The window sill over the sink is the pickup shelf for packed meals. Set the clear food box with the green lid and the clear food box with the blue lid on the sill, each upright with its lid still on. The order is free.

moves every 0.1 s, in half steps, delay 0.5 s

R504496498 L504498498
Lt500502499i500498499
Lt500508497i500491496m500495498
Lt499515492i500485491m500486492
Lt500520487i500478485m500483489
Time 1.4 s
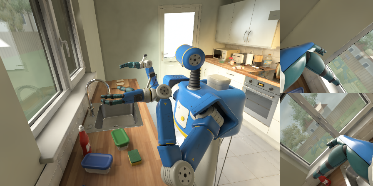C523 R470572553463499407407500537096t515488623i521606624m504606625e539651586 L466566404410496543544498590096t515512623i521394624m504394625e529631353

Lt500517487m500484488
Lt501510490i500489490
Lt501505495i500494494m500492493
Lt499502498
Lt500501499i500499498
R503494497 L503494497
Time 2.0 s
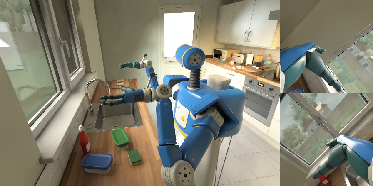C523 R470572553463499407407500537096t515488623i521606624m504606625e539651586 L466566404410496544544498590096t515526616i521382619m504383619e529631353

R503486497e500490500 L503486497t500500499e500490500
R503474497e500478500 L503474497e500478500
R504462498e500466500 L504464498e500466500
R504454498e499458502 L504454498e499458502
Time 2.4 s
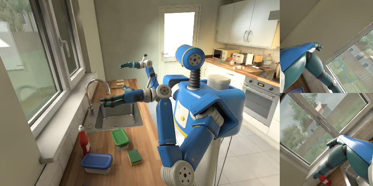C523 R470572553463499407407500537096t515488623i521606624m504606625e539651586 L466566404410496544544498590096t516536607i521371608m504371609e529631353

R504444498e496448505 L504444498e496450502
R504444498e496448502 L504444498e496450502
R504446498e497450500 L504448498e499452502
R503452497e500456500 L504454498e500456500
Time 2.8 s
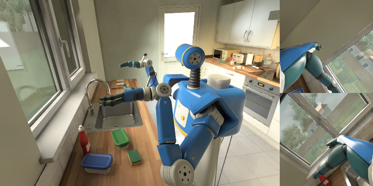C523 R469569553463499407407500537096t515488623i521606624m504606625e539649586 L466563403410496543544498590096t515536606i521371607m504370608e529628353

R503456497e500460500 L504458498e501460498
R504458498e501462498 L504460498e500462500
R504456498e500458500 L503456497e500460500
R504456498e500458500 L503456497e500460500
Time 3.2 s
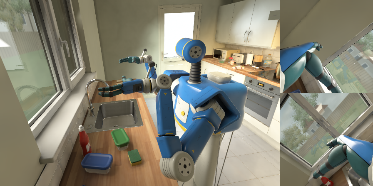C523 R470559553463499407407500537096t515488623i521606624m504606625e538639587 L466553403410496543544498590096t515536606i521371607m504370608e528618353

R503458497e498460499 L504458498e500462500
R503456497e498458499 L504456498e500460500
R504452498e500456500 L504454498e500458500
R504452498e500456500 L503454497e500456500
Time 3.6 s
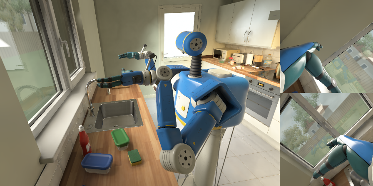C523 R470551553463499407407500537096t515488623i521606624m504606625e538630587 L466545404410496543544498590096t515536606i521371607m504370608e528610353

R504454498e500458500 L504456498e500458500
R503456497e498460499 L504456498e500460500
R503456497e498460499 L504456498e500460500
R504454498e500458500 L503456497e500460500
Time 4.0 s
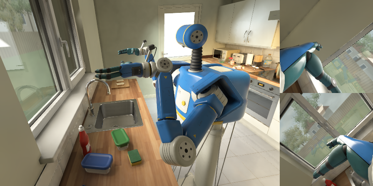C523 R469542553463499407407500537096t515488623i521606624m504606625e538622587 L466536404410496543544498590096t515536606i521371607m504370608e528601353

R504456498e501460498 L503458497e503460500
R504458498e503460497 L503458497e504462498
R504464498e505466494 L504464498e507464498
R504474498e503476497 L505474497e507476498
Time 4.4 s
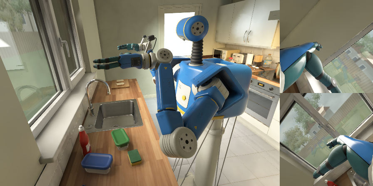C523 R470533553463499407407500537096t515488623i521606624m504606625e538613587 L466527404410496543544498590096t515536606i521371607m504370608e528592353

R503486497
R503494497
hold
L501496498
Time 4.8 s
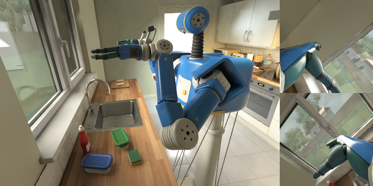C523 R469525553463499407407500537096t515488623i521606624m504606625e539604586 L466519404410496543544498590096t515536606i521371607m504370608e528584353

hold
hold
B498501497
B492503487
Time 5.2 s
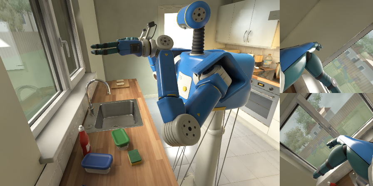C523 R470522553463499407407500537096t515488623i521606624m504606625e539602586 L466516403410496544544498590096t515536606i521371607m504370608e529581353

B483507471
B474511455
B467515443
B463517436
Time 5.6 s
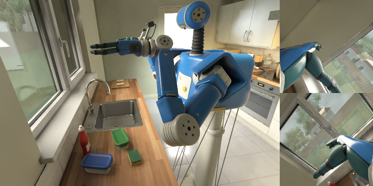C523 R469522553463499407407500537096t515488623i521606624m504606625e539601586 L466516404410496543544498590096t515536606i521371607m504370608e529581353

B462517434
B465516439
B469514447
B477510460
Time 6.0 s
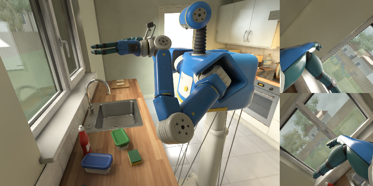C523 R482523561455499411411501545096t515488623i521606624m504606625e556601588 L466516413414497551551498586096t515536606i521370607m504370608e527581357

B487505477
B496502490
B499502492
B498504485
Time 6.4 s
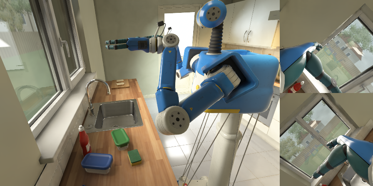C523 R518522575441499420420500559096t515488623i521606624m504606625e596601588 L477515431424496564565499576096t515536606i521370607m504370608e523581366

B496507475
B494510466
B493513457
B492515449
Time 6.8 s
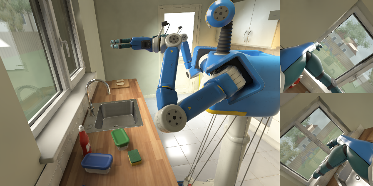C523 R537521578433499426426500567096t515488623i521606624m504606625e613601586 L482515439431496572572498569096t515536606i521370607m504370608e522581371

B491516442
B489518435
B489520430
B489521425
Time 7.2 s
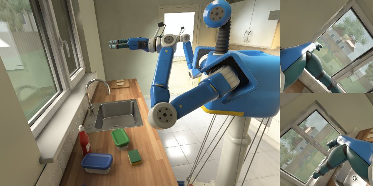C523 R543522583429499430430501571096t515488623i521606624m504606625e623601583 L480516447435496576576498565096t515536606i521370607m504370608e517581375

B488521423
B487523420
B487523419
B487523418
